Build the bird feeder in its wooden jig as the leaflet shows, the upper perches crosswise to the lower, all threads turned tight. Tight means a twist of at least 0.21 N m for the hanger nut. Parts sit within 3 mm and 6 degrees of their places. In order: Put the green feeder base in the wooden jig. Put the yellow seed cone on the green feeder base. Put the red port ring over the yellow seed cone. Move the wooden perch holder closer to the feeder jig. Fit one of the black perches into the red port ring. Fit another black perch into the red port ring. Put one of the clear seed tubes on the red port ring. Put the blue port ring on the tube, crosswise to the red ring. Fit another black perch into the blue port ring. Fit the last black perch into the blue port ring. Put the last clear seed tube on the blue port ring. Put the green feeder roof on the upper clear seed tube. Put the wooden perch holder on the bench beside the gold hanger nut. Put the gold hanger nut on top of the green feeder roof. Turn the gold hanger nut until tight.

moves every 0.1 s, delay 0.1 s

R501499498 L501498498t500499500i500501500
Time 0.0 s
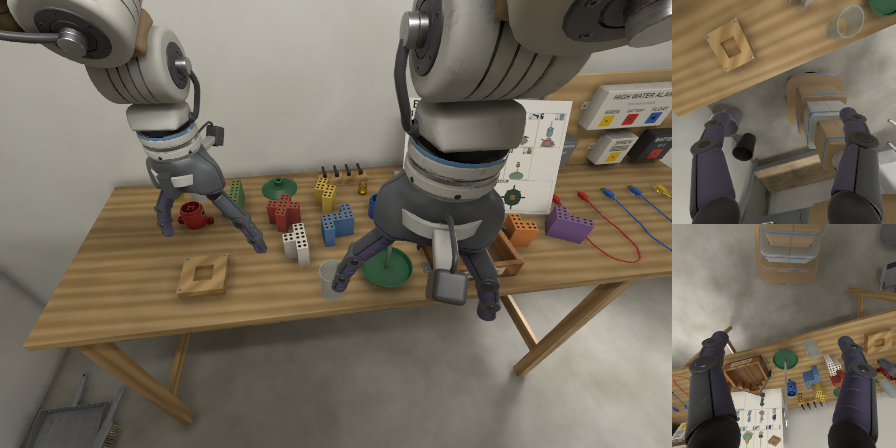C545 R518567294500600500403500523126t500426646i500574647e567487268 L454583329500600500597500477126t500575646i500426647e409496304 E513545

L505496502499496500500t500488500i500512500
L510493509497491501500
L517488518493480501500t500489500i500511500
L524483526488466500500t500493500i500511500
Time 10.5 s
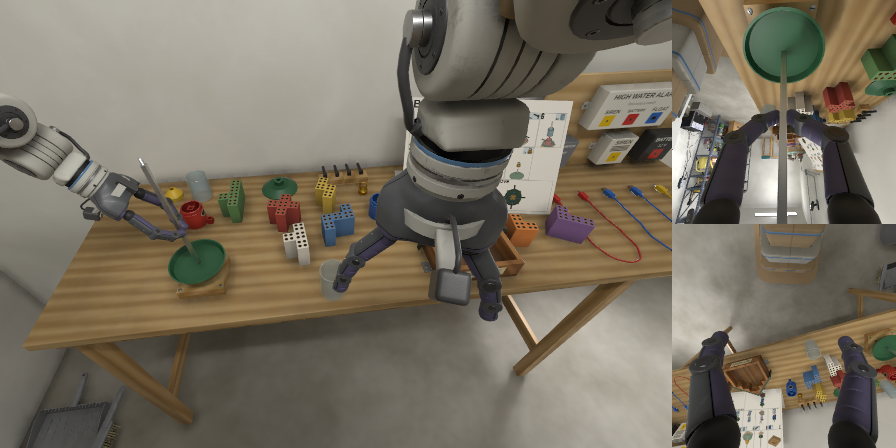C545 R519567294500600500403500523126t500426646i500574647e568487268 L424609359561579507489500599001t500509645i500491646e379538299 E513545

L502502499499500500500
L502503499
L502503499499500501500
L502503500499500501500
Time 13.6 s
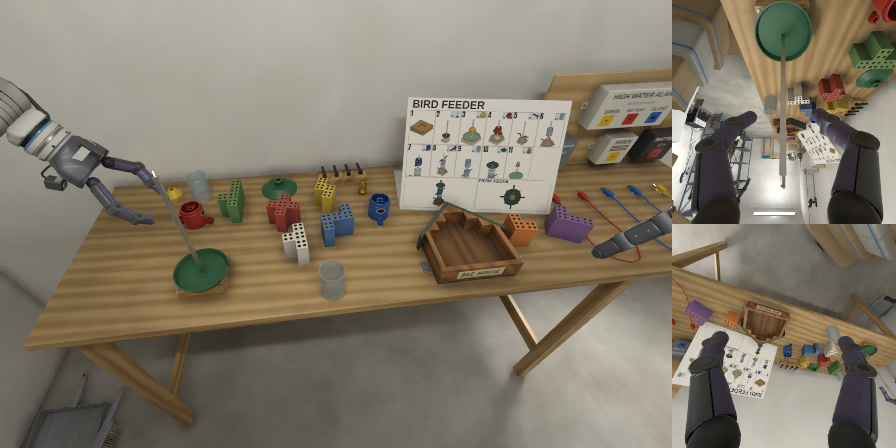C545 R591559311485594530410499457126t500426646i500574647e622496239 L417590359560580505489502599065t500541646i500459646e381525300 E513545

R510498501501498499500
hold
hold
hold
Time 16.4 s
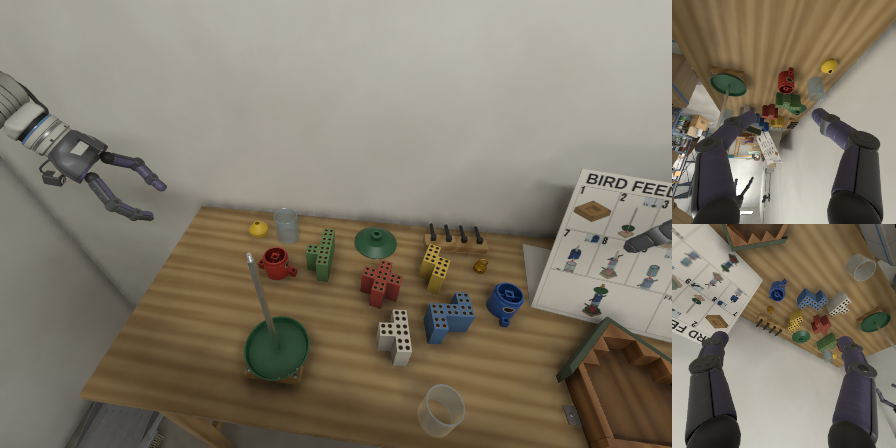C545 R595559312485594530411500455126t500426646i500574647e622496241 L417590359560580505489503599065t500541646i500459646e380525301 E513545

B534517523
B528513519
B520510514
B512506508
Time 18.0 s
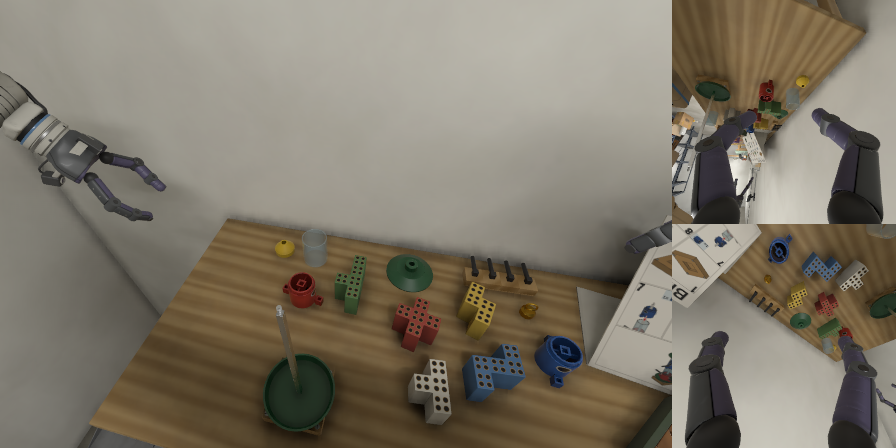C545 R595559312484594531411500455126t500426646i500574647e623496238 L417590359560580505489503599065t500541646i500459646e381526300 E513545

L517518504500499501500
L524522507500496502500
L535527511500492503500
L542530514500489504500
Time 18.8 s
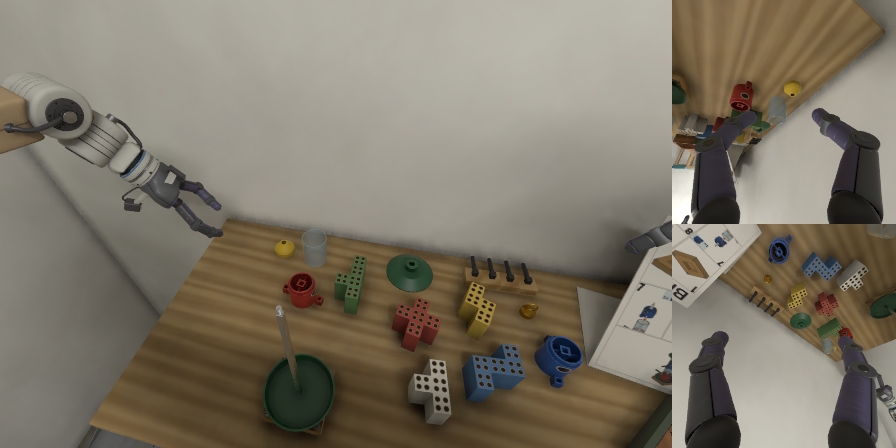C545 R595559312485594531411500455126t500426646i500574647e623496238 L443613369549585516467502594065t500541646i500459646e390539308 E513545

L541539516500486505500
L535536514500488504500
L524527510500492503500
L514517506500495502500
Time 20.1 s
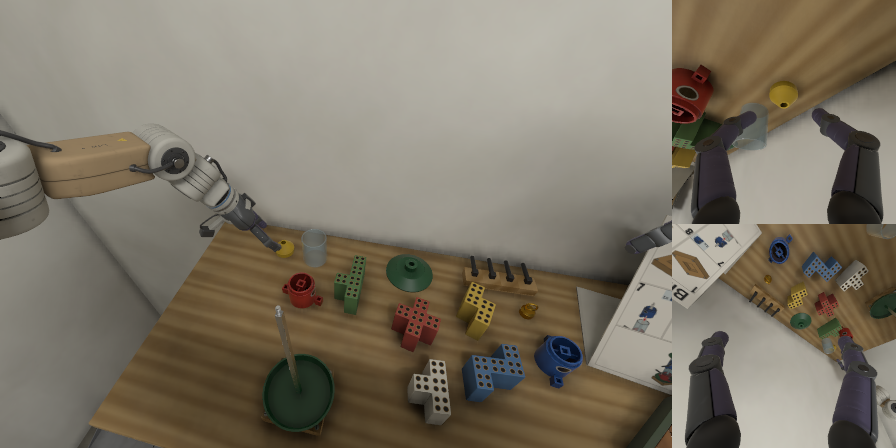C545 R595559312484594531411500455126t500426646i500574647e623496238 L461632376539589524448500585065t500541646i500459646e406549316 E513545

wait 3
L499499499
hold
L499499499
hold
hold
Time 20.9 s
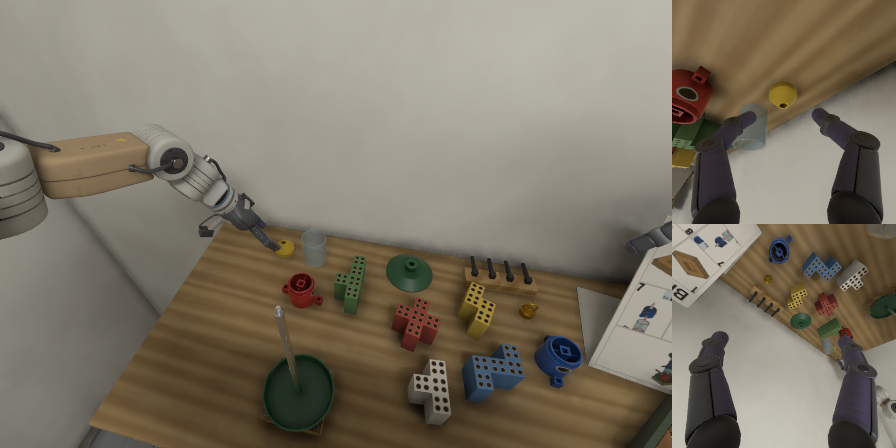C545 R595559312484594531411500455126t500426646i500574647e623496238 L461632377539589524448500585065t500541646i500459646e406549316 E513545

L503507500
L507516502
L511525505
L513530506
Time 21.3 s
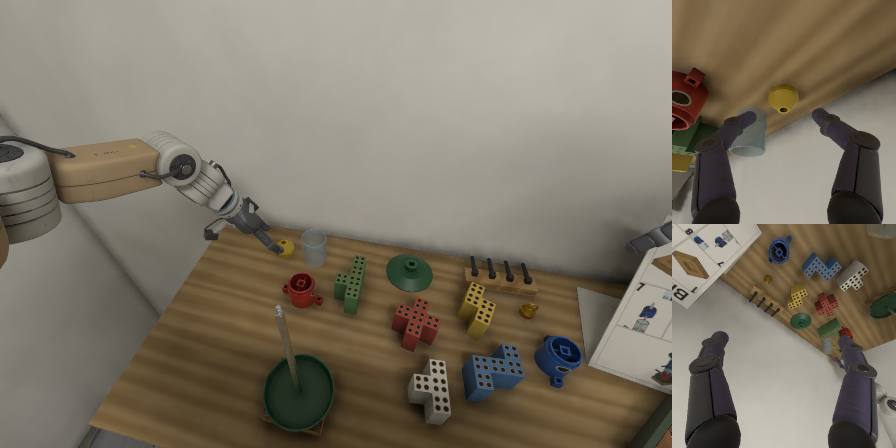C545 R595559312484594531411500455126t500426646i500574647e623496238 L463639378539589524448500585065t500541646i500459646e412553317 E513545

L512528506
L509521504
L505510502
L501503499
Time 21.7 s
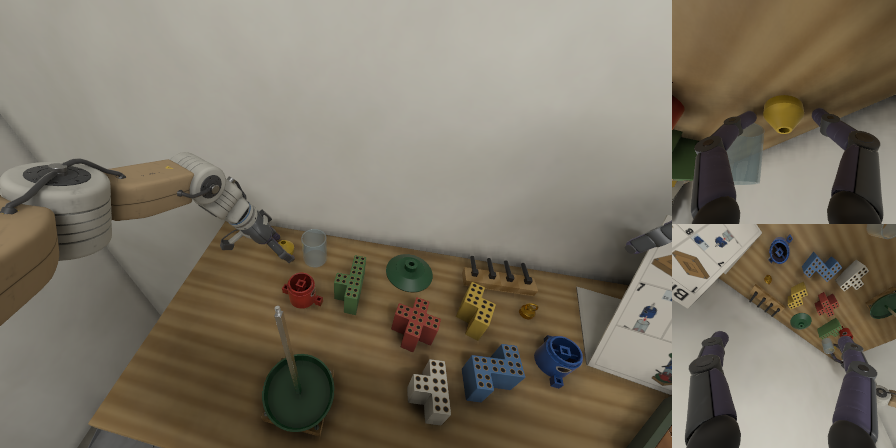C545 R595559312484594531411500455126t500426646i500574647e623496238 L467648380539589523448500585066t500541646i500459646e422559317 E513545

hold
hold
L499500498
Lt500494500i500506501
L499499498t500488500i500512501
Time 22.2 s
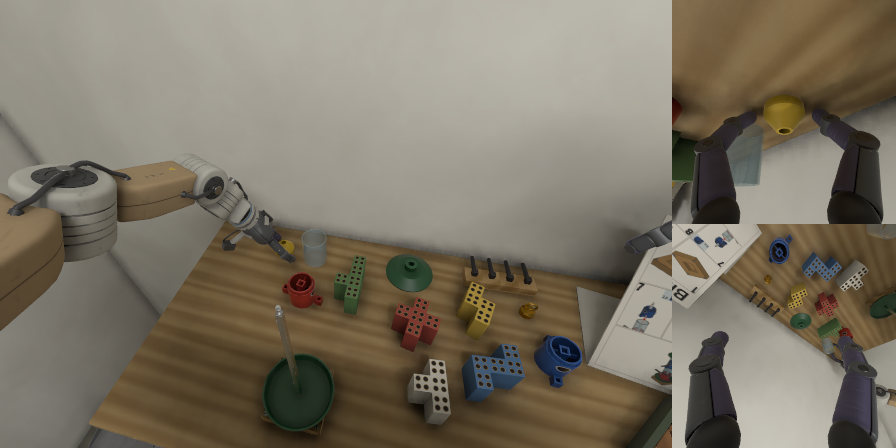C545 R595559312484594531411500455126t500426646i500574647e623496238 L467648381539589524448500585064t500541646i500460646e422559317 E513545

Lt500488500
Lt500495500i500512500
Lt500496500i500505500
Lt500499500i500501500
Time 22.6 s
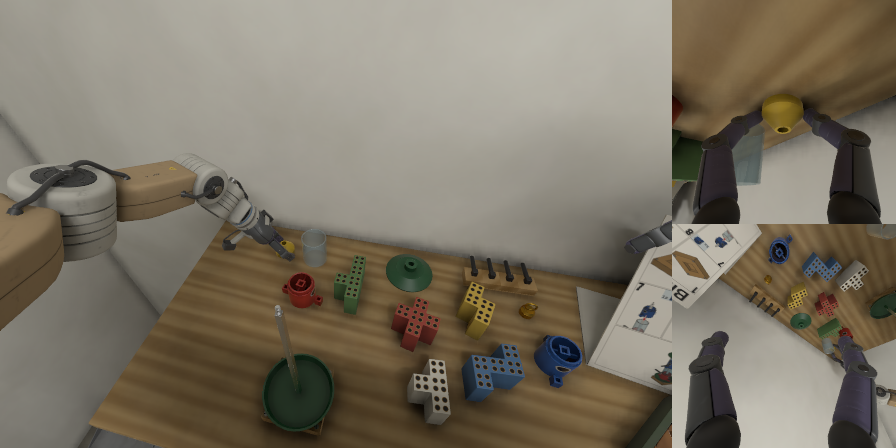C545 R595559312484594531411500455126t500426646i500574647e623496238 L468648381539589524448500585046t500530646i500467647e422559317 E513545

Lt500494499i500509498
Lt500488497i500518496
Lt500484495i500525492
L498500498500500500500i500524493
Lt500485496i500525493
hold
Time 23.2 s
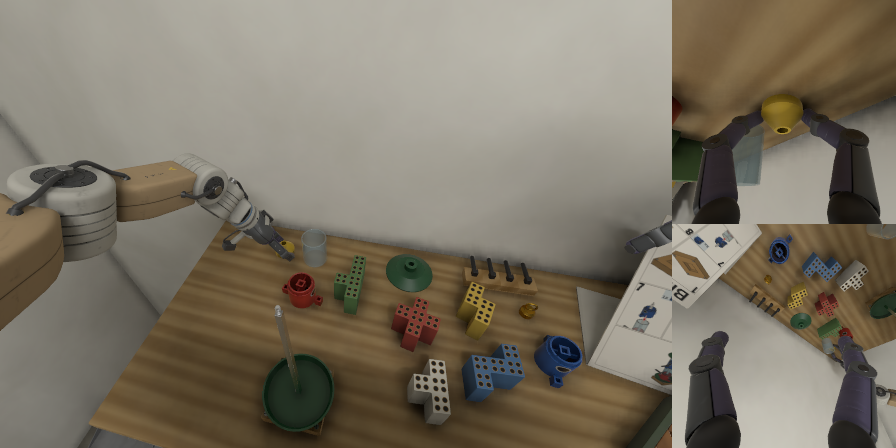C545 R595559312484594531411500455126t500426646i500574647e623496238 L468648381539589523448500585042t500527645i500469646e422559317 E513545

hold
L498491498
L497482498
L495474496500501500500
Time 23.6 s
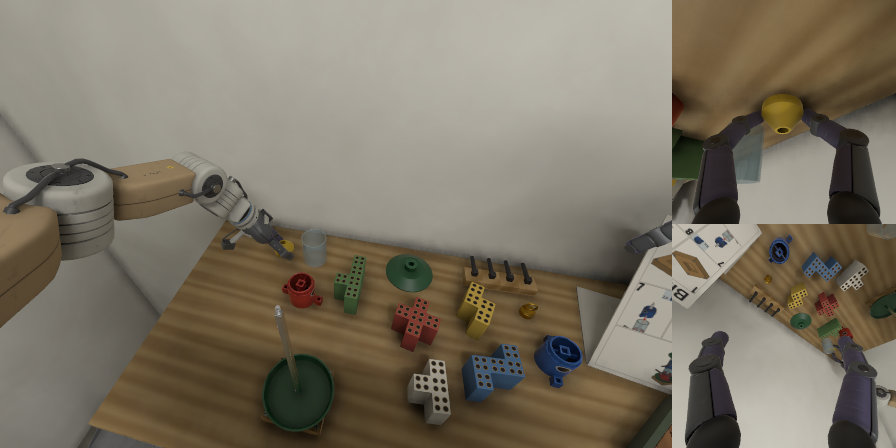C545 R595559312484594531411500455126t500426646i500574647e623496238 L467645380539589524448500585042t500528646i500470646e420557317 E513545

L490469492500503500500
L480467484500507500500
L473466476500511500500e461474493
L473460468500516500500
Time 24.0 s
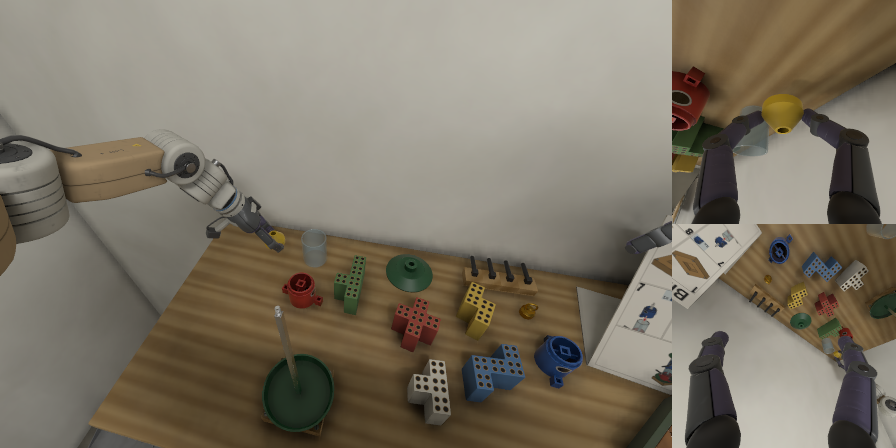C545 R595559312484594531411500455126t500426646i500574647e623496238 L460632375540589521456499590042t500528646i500470646e406548316 E513545

L478454461499521500500
L486452457499524500500
L494450455499526500500
L503450454499528500500
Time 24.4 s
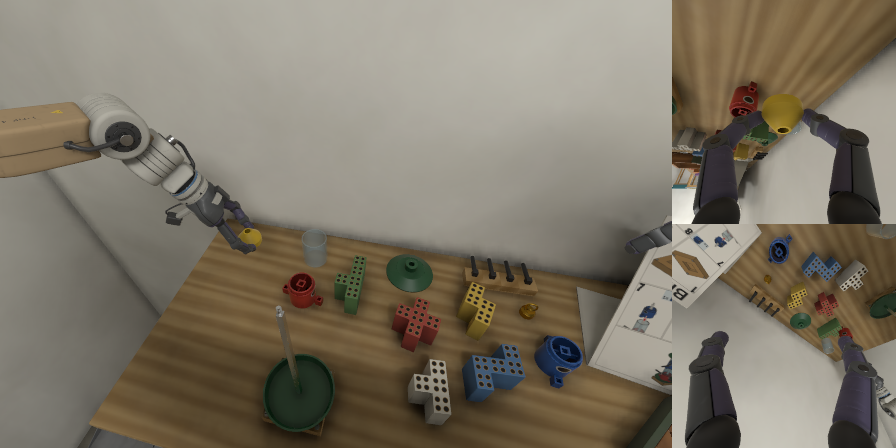C545 R595559312484594531411500455126t500426646i500574647e623496238 L454614359545589508485499599042t500528646i500470646e392536310 E513545

L509451455499530500500
L514452454498531500500
L518452453498531501500
L522454453499531501500e516470504
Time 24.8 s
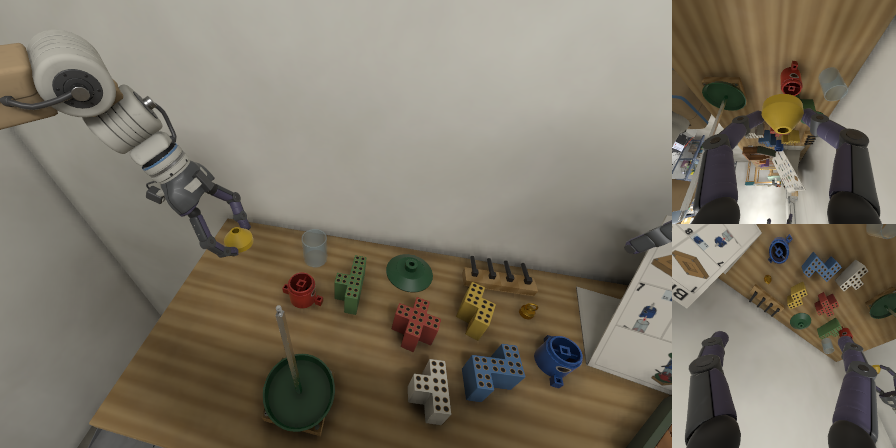C545 R595559312484594531411500455126t500426646i500574647e623496238 L459595340543589489527499596042t500528646i500470646e391526308 E513545

L524456453499530500500e518465502
L527458453499529500500e523466503
L529459452499528500500e527465502
L531462451499527500500e529467501
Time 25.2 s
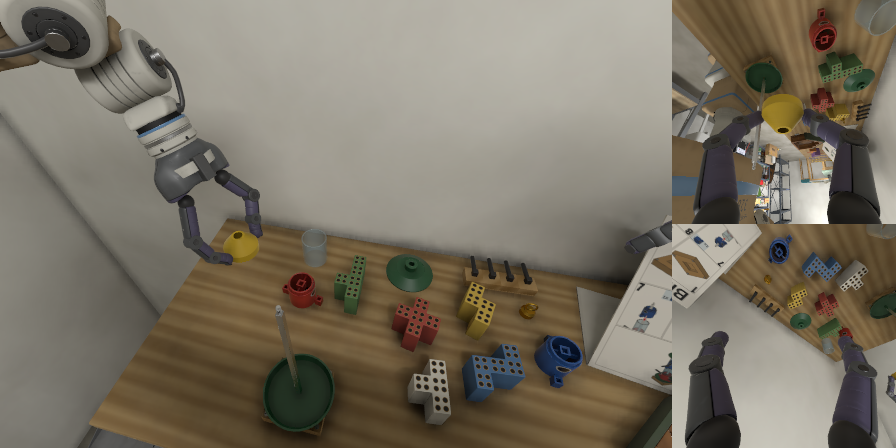C545 R595559312484594531411500455126t500426646i500574647e623496238 L469578321535590473562499578042t500528646i500470646e398512308 E513545

L531467451499524500500e530472501
L531474452498520500500e528481503
L528482454498516500500
L520493465499511500500
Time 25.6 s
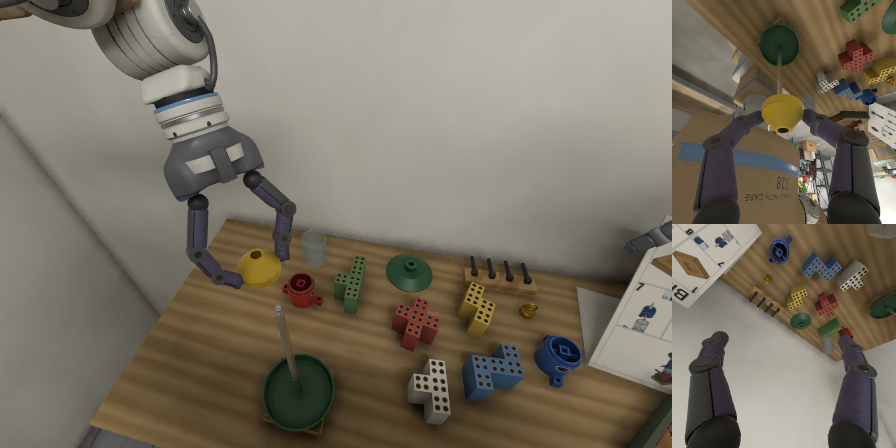C545 R595559312484594531411500455126t500426646i500574647e622496238 L480567302525590464582500557042t500528646i500470646e408503308 E513545

L511501477499506499500
L505503488499503499500
hold
L499499498
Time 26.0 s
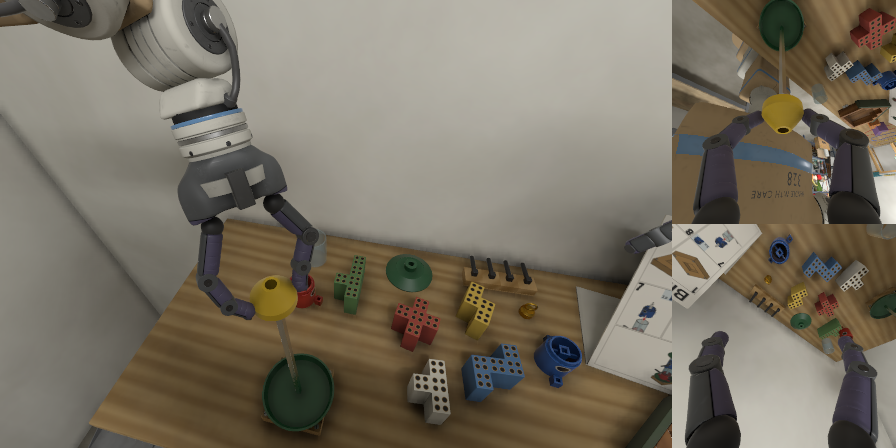C545 R595559312484594531411500455126t500426646i500574647e623496238 L483568296523590462585500552042t500528646i500470646e411503310 E513545

hold
hold
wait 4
L499500499
hold
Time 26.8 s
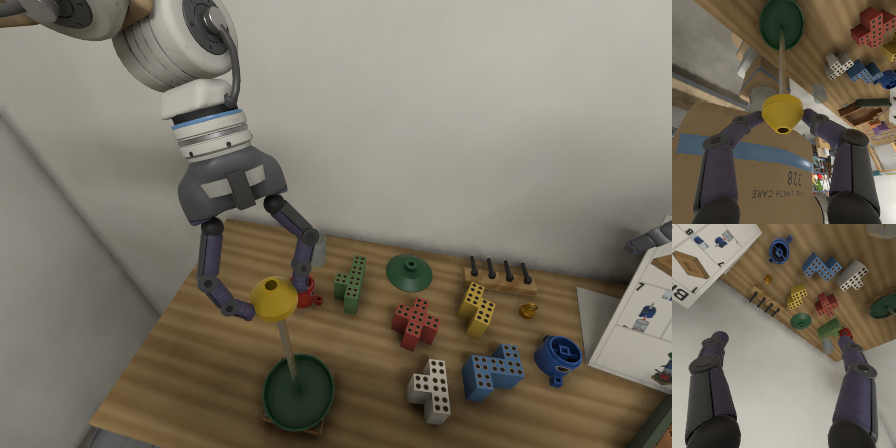C545 R595559312484594531411500455126t500426646i500574647e623496238 L483568296523589462585500552042t500528646i500470646e411504310 E513545

hold
hold
E506508
E520528
E536551
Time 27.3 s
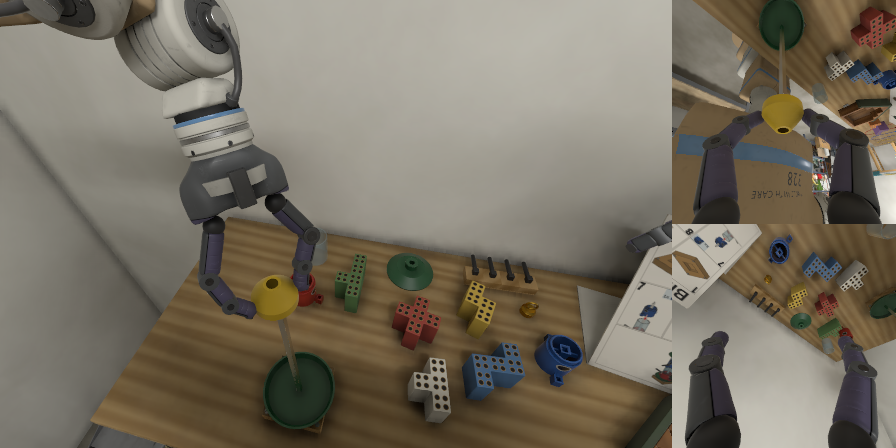C547 R597559311485594531410500456126t500426646i500574647e623496236 L484568297522589461586500550042t500528646i500470646e412503312 E514547

E544562
E536551
Lt500484495i500523494
hold
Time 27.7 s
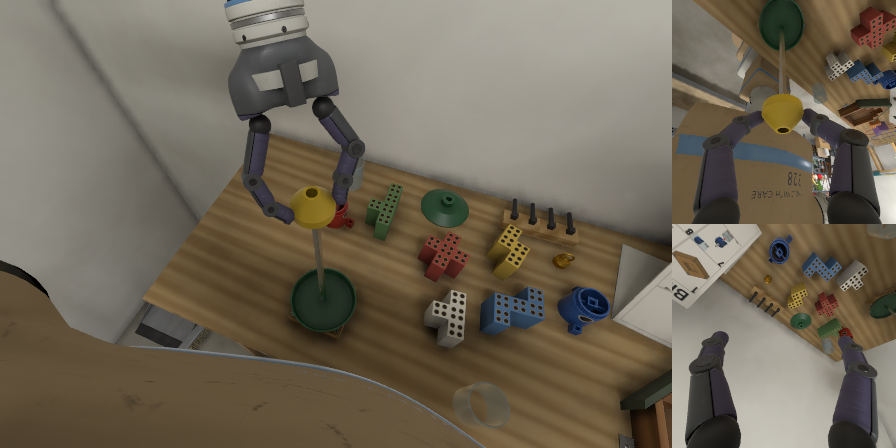C559 R608555298490594533404500471126t500426646i500574647e622492220 L495564301516589458593500536042t500528646i500470646e426499328 E523559

hold
hold
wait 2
L499505498
L500511497499500500500
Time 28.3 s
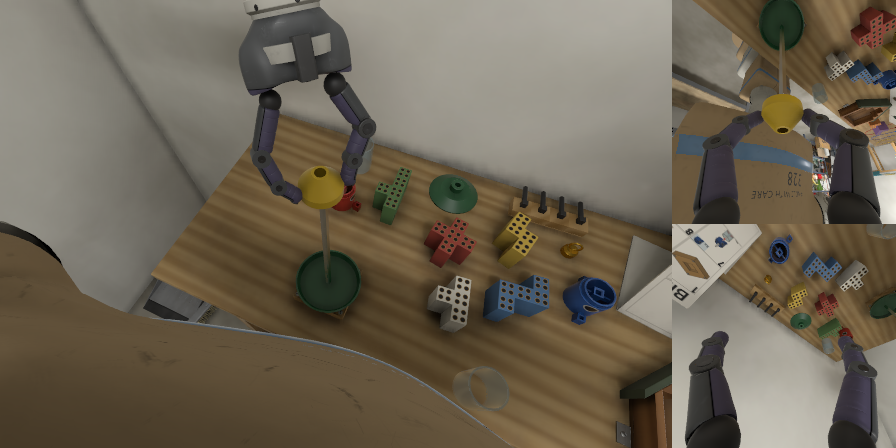C560 R609555297490594533404500472126t500426646i500574647e622492219 L495564302516589458594500535042t500528646i500469646e427499329 E523560

L500515498
L499517499
L499523499
L499530499
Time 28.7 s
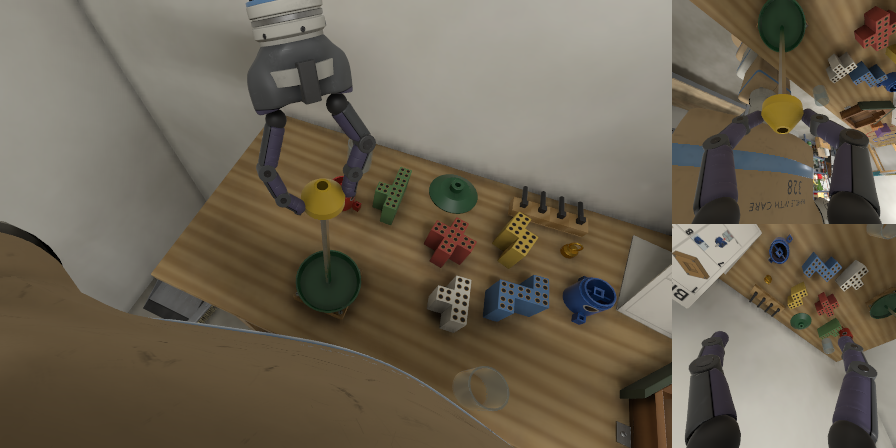C560 R609555297490594533404500472126t500426646i500574647e622492219 L496571301515589457594501535042t500528646i500469646e428504331 E523560

L499542499
L498551499
L498557499e508532510
L499558500e510531508
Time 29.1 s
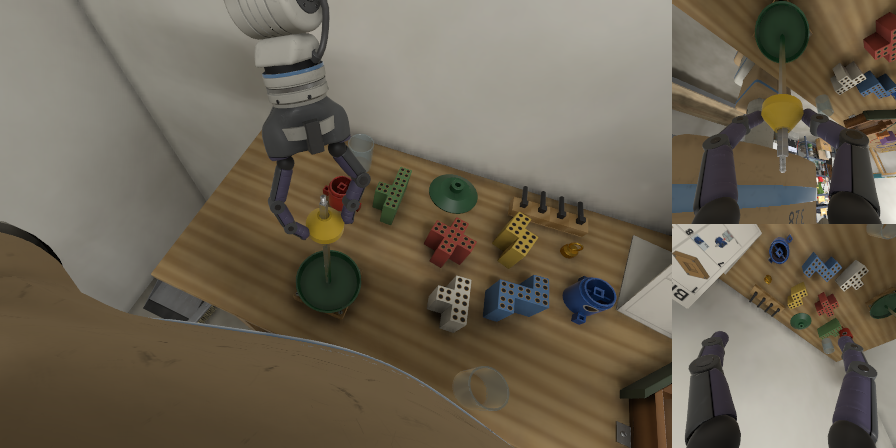C560 R609555297490594533404500472126t500426646i500574647e622492219 L496589301515589457594501535042t500528646i500469646e431515335 E523560

L499558499
L499557499
L499556500
L498556500
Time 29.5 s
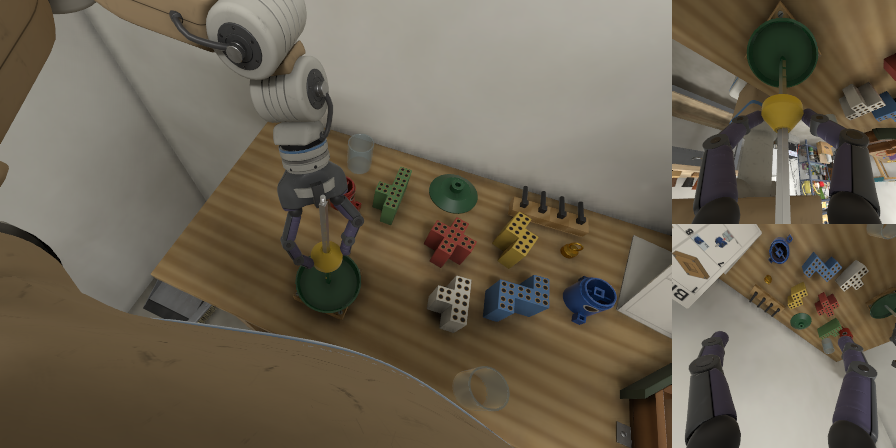C560 R609554297490594533404500472126t500426646i500574647e622492219 L496614301515589457594501535042t500528646i500469646e436530337 E523560

L499550499
L499540499
L499527500
L499516500
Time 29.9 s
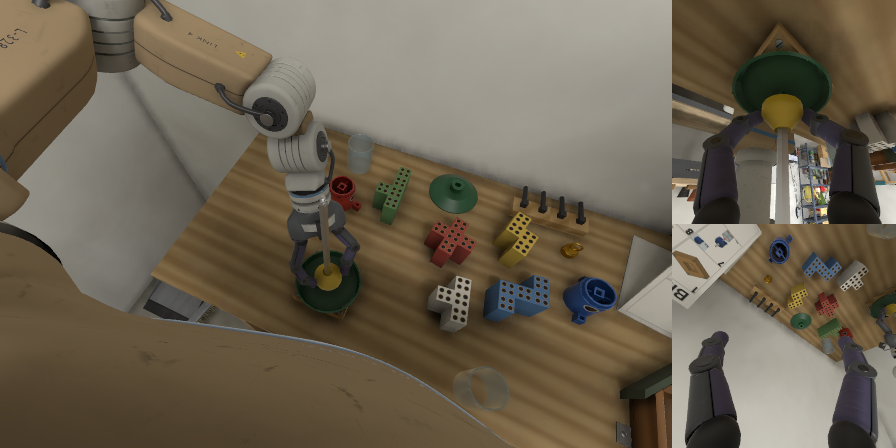C560 R609554297490594533404500472126t500426646i500574647e622492219 L496633301515589457594501535042t500528646i500469646e439542337 E523560

L499506500
L499501499
hold
hold
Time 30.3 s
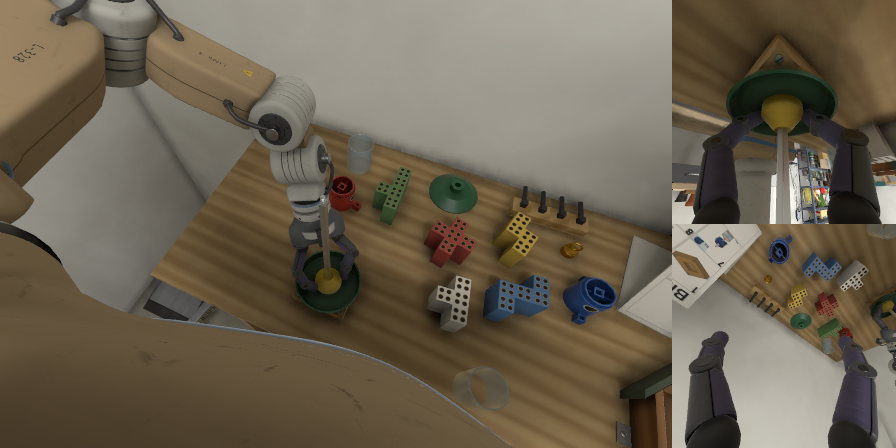C560 R609555297490594533404500472126t500426646i500574647e622492219 L496636301516589457594501535042t500528646i500469646e439543337 E523560

Lt500492498i500512498
Lt500501500i500501500
Lt500502500i500498500
Lt500504500i500496500
Lt500511500i500489500
Lt500514500i500487500
Lt500514500i500487500
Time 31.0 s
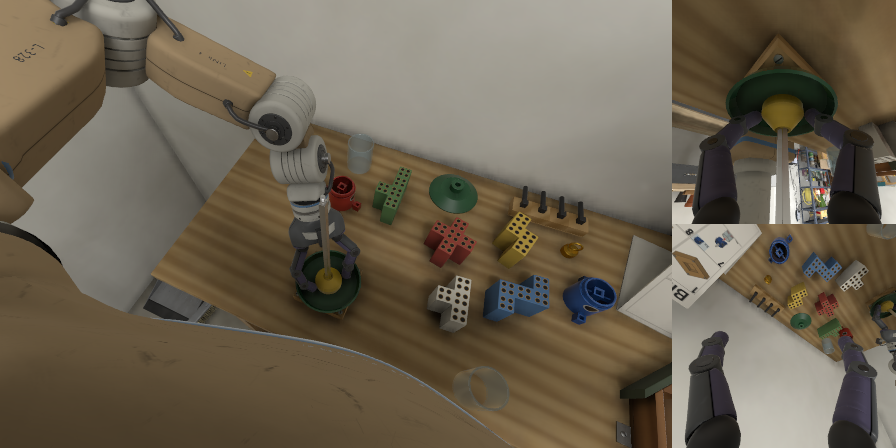C560 R609555297490594533404500472126t500426646i500574647e622492219 L496636301516589457594500535060t500538646i500462646e439543337 E523560

Lt500508500i500490500
Lt500500501i500493500
Lt500497500
Lt500496500i500501500
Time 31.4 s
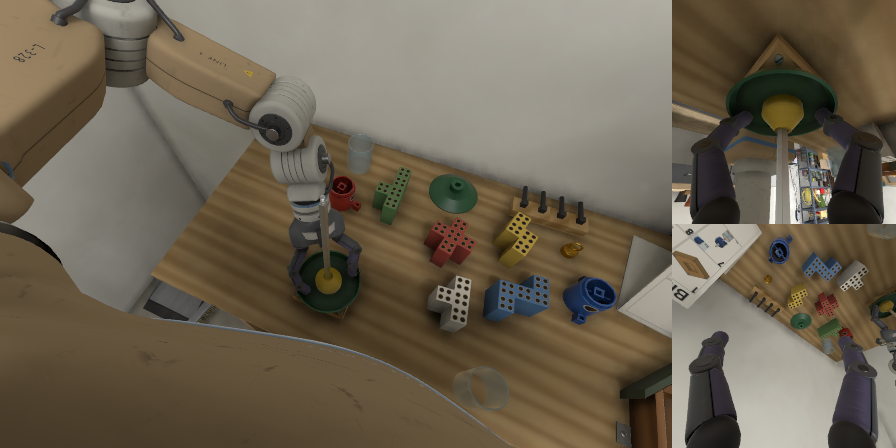C560 R609555297490594533404500472126t500426646i500574647e622492219 L496636301516589457594500535075t500544646i500452646e439543337 E523560

Lt500491499i500514499
Lt500482498i500530496
Lt500475495i500539491
L498495501t500506501i500494501
L498487505t500513501i500485502
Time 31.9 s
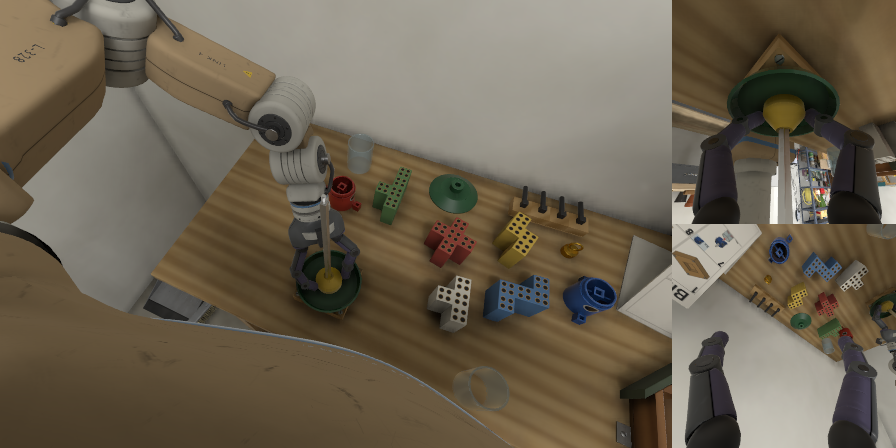C560 R609554297490594533404500472126t500426646i500574647e622492219 L496636301516589457594501535042t500530645i500472645e438543337 E523560

L496477511t500517501i500481502
L494469517500499500500t500510500i500488500e490476502
L493466527500497500500t500503500i500496500e488472501
L493467540500494500500
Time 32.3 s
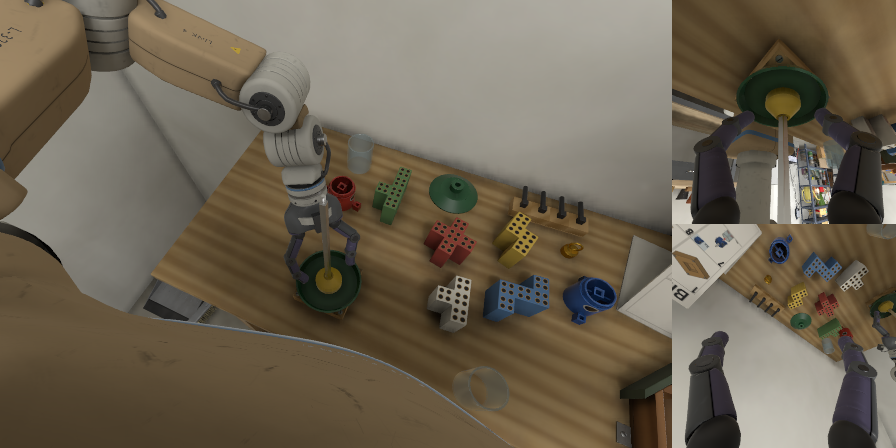C560 R609555297490594533404500472126t500426646i500574647e622492219 L494627307516589458593500537076t500547646i500454647e434534337 E523560

L495473551500491500500
L497477560500487500500
L498485562500486500500
L500491564500486500500
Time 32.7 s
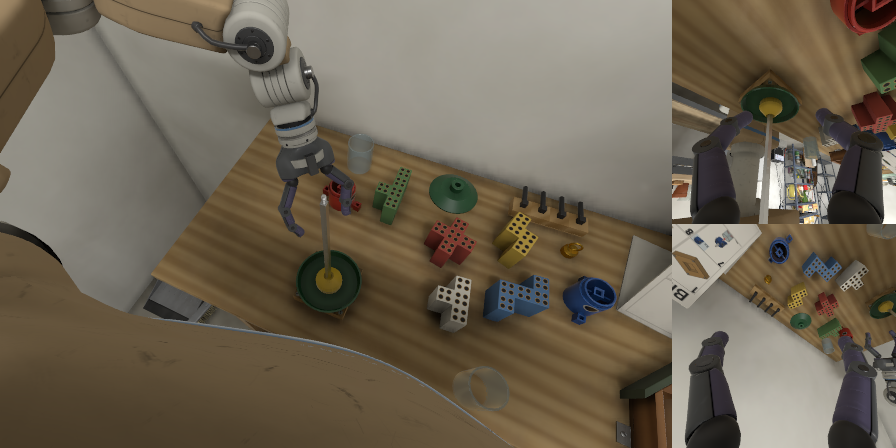C560 R609555297490594533404500472126t500426646i500574647e622492219 L493616329523589461587500550075t500546646i500455647e431528337 E523560

L503499560500487500500
L505507553501489500500
L506512539501492500500
L507514524501495500500
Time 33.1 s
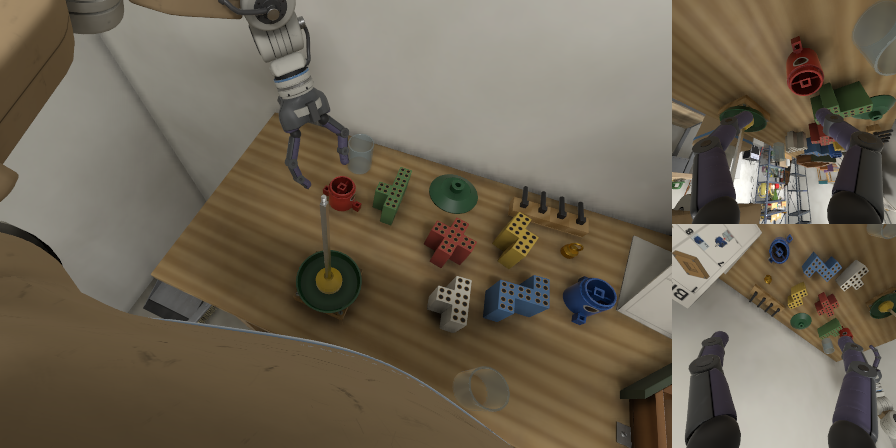C560 R609555297490594533404500472126t500426646i500574647e622492219 L495617353529589464577500564075t500546646i500455647e443531337 E523560

L505512511
L502507503502499500500
hold
hold
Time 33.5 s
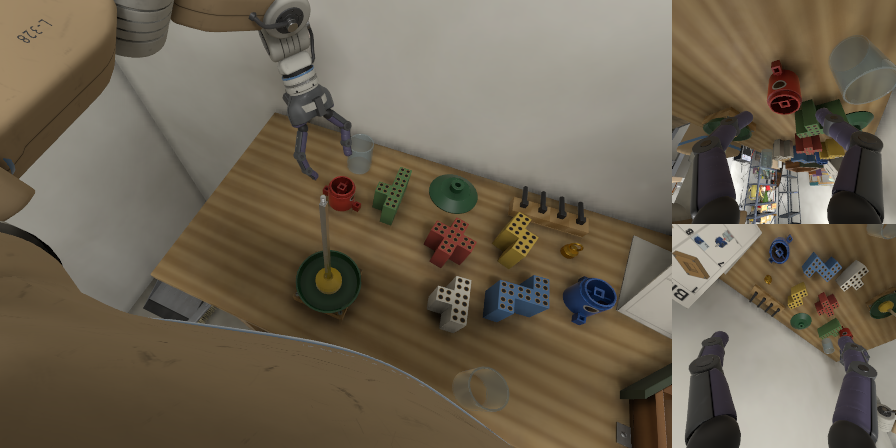C560 R608555297490594533404500472126t500426646i500574647e622492219 L497621358530589466575500566075t500546646i500455647e447534336 E523560

L499499499500500500500
hold
L499499498
hold
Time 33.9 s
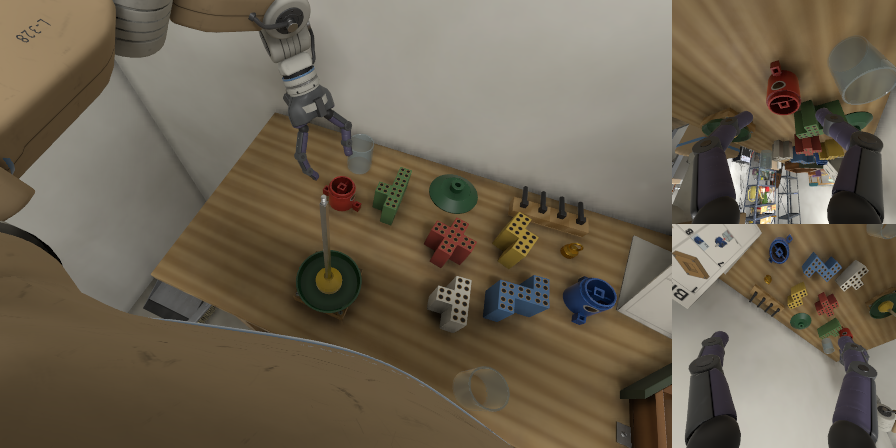C560 R608555297490594533404500472126t500426646i500574647e622492219 L497621358530589466575500566075t500546646i500455647e447534336 E523560

hold
hold
hold
L501507495
L505516492
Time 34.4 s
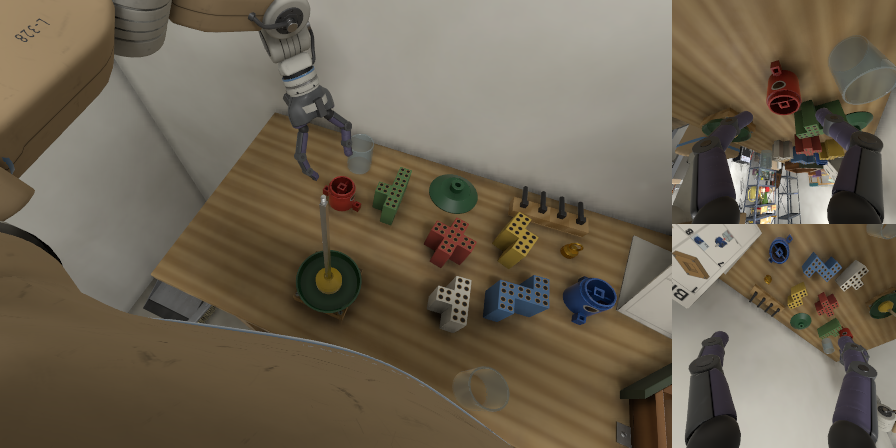C560 R608555297490594533404500472126t500426646i500574647e622492219 L497621358530589466575500566075t500546646i500455647e447535336 E523560

L508526487
L510529486
L509528486
L506521490
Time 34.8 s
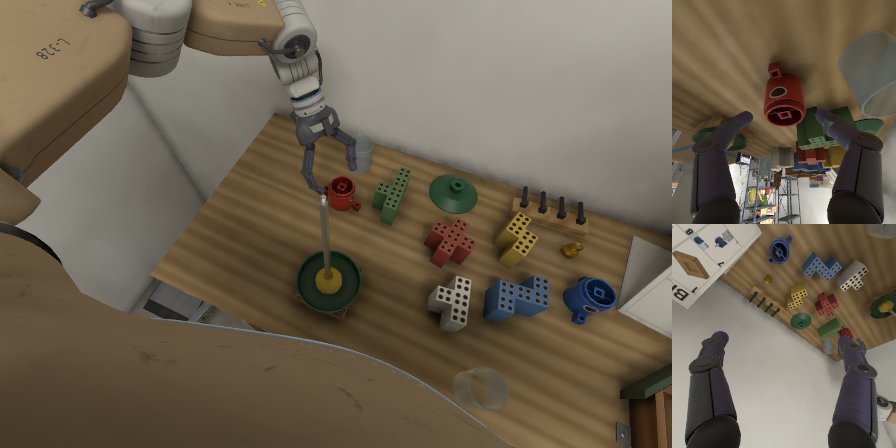C560 R608555297490594533404500472126t500426646i500574647e622492219 L501632354530589466575500566075t500546646i500455647e450542335 E523560

L503512493
L500503497
hold
Lt500494500i500506500
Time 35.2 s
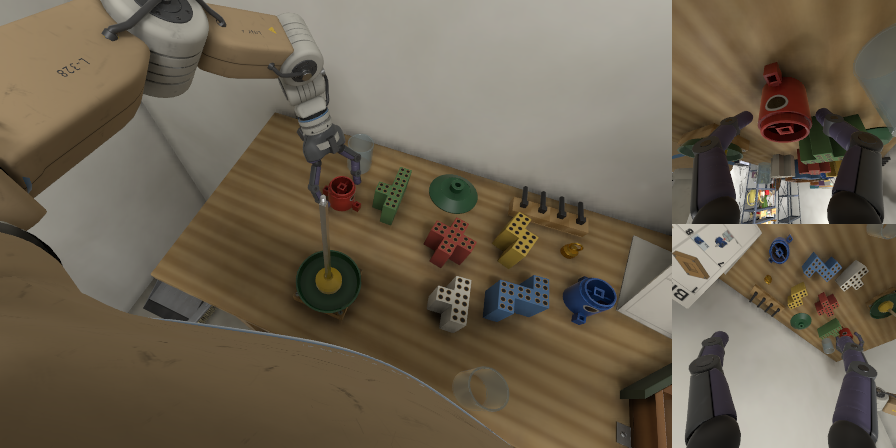C560 R608555297490594533404500472126t500426646i500574647e622492219 L503637352530589466575500566075t500546646i500455647e451545334 E523560

Lt500488500i500512500
Lt500488500i500512500
Lt500497500i500504500
Lt500491498i500514497
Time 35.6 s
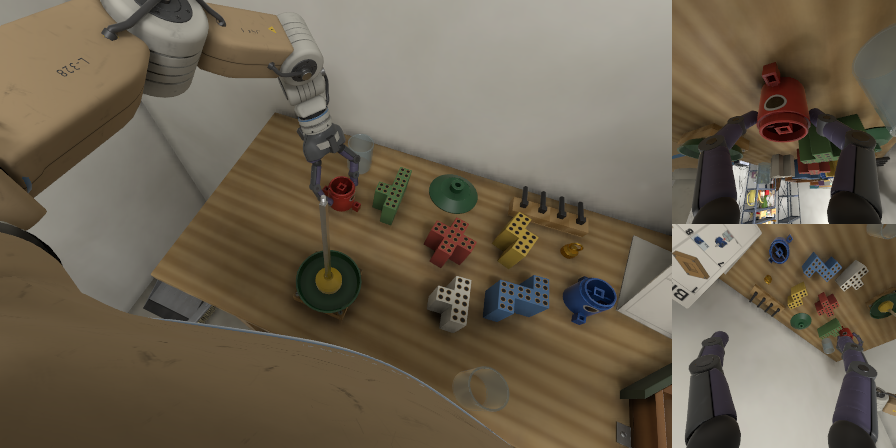C560 R608555297490594533404500472126t500426646i500574647e622492219 L503637352530589466575500566056t500536646i500464647e451545334 E523560

Lt500483496i500526493
Lt500477494i500533490
hold
Lt500476494i500533490
Li500532490
Lt500477494
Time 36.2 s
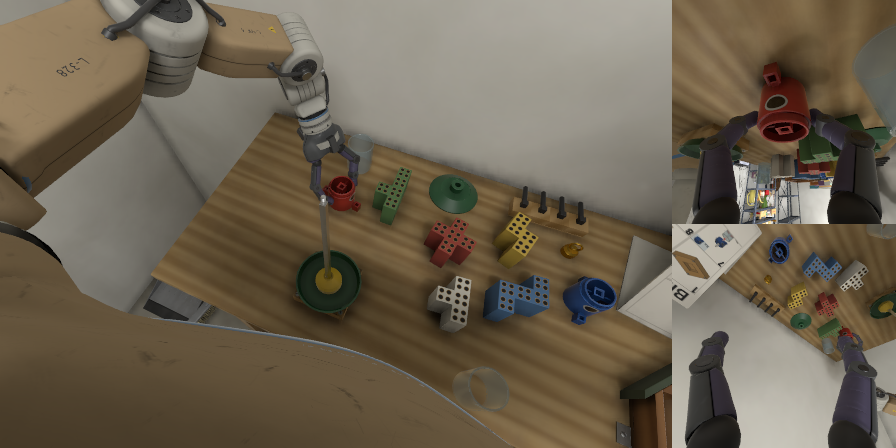C560 R608555297490594533404500472126t500426646i500574647e622492219 L503637352530589466575500566052t500534646i500466646e451545334 E523560

hold
Lt500478494i500531491
hold
L498498498
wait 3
L499491498
L499481498
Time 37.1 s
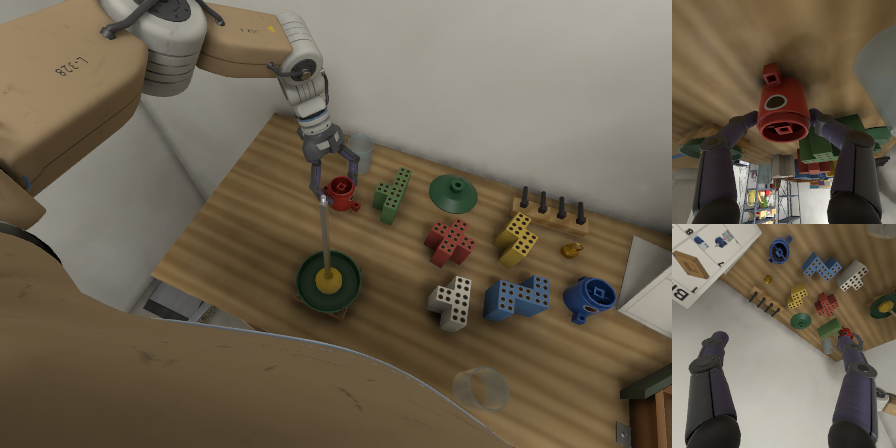C560 R608555297490594533404500472126t500426646i500574647e622492219 L502637352530589466575500566052t500534646i500466646e450544335 E523560

L498466496500499500500
L498453494t500479494i500530491
L497444490500498500500
L497439486499498500500
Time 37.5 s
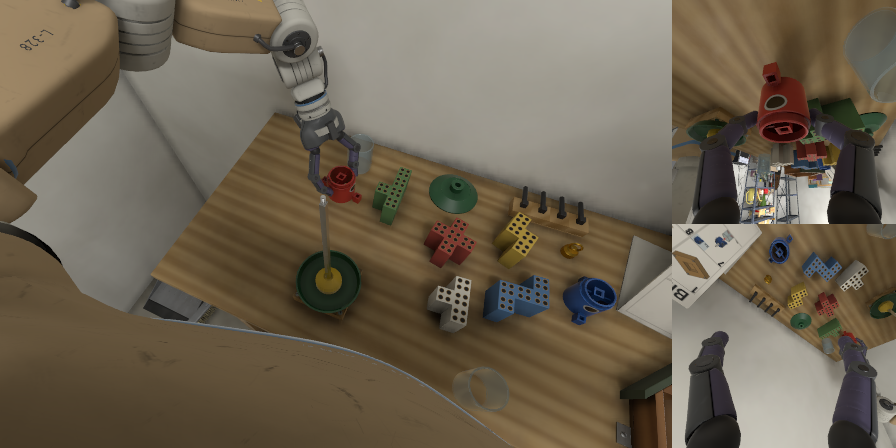C560 R608555297490594533404500472126t500426646i500574647e622492219 L502622351531589467574499567052t500534646i500466646e442532337 E523560

L497438483499497500500
L497437481499497500500
L496440479499497500500e482467494
L496440476499497500500
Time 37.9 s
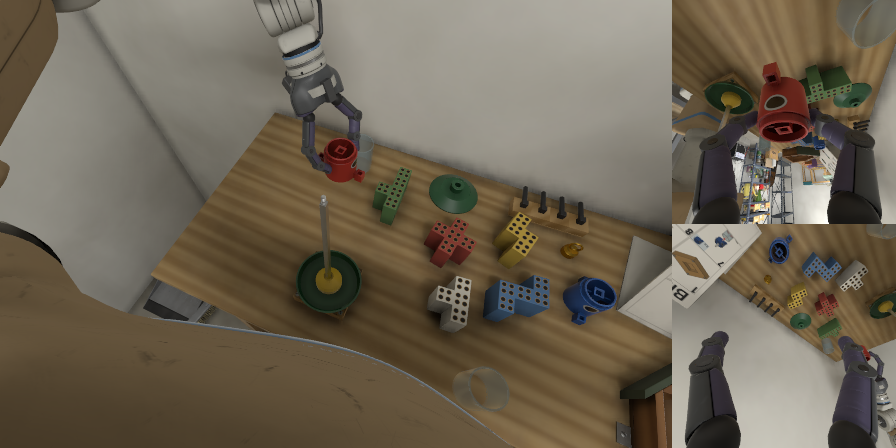C560 R608555297490594533404500472126t500426646i500574647e622492219 L501597344532589469571499571052t500534646i500466646e431519336 E523560

L496442473499496500500
L496443470499496500500
L495446465499496501500
L494450460498496501500
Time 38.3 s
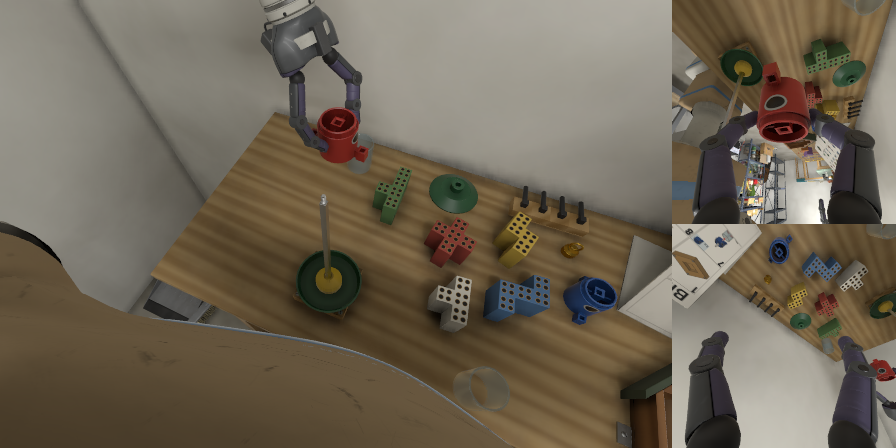C560 R609554297490594533404500472126t500426646i500574647e622492219 L500574334534589471566499575052t500534646i500466646e423508332 E523560

L494456454498497500500
L493463450499497500500
L493474448499497500500e488489492
L493486449
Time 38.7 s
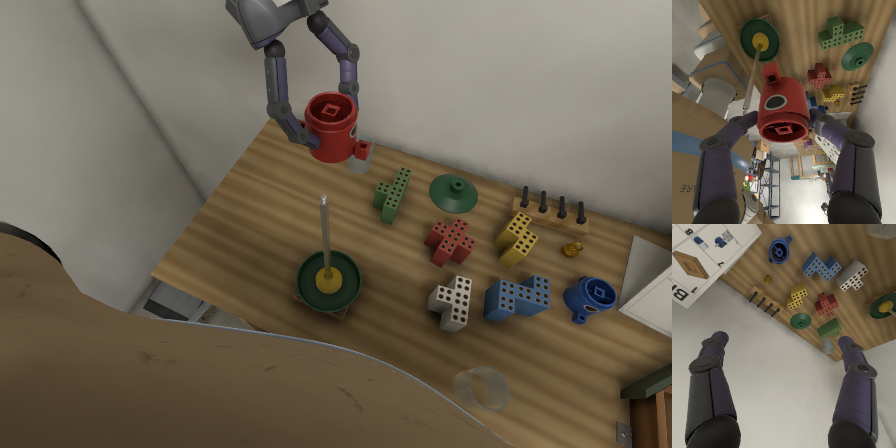C560 R609554297490594533404500472126t500426646i500574647e622492219 L497557316535590473562499578052t500534646i500466646e417502328 E523560

L494496460498499500500
L496501474
L498501487
hold
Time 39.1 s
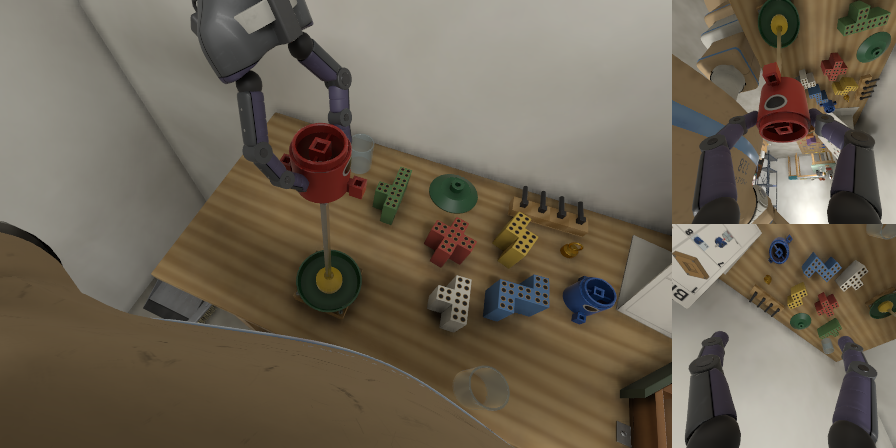C560 R609555297490594533404500472126t500426646i500574647e622492220 L495556302536589473561499579052t500534646i500466646e415502328 E523560

hold
L499499498
hold
hold
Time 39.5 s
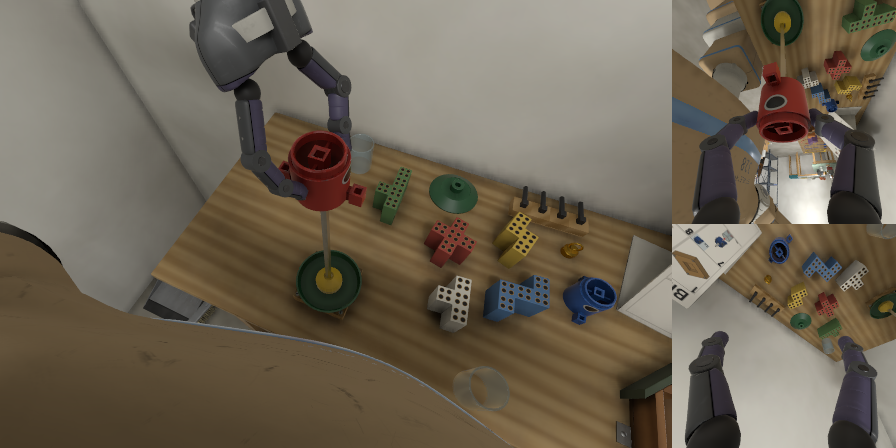C560 R609555297490594533404500472126t500426646i500574647e622492219 L495556301536589472561500579052t500534646i500466646e415502328 E523560

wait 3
L500499499
hold
hold
L499499499
hold
L499500499
L499506499501499500500
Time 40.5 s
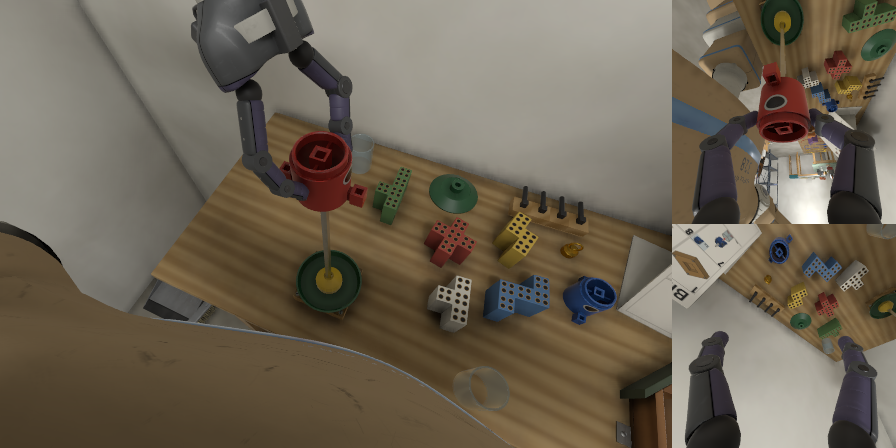C560 R609555297490594533404500472126t500426646i500574647e622492219 L495557301536589472561500579052t500534646i500466646e415502328 E523560

L500513499501498501500
L500520499
L499523499
L499521499
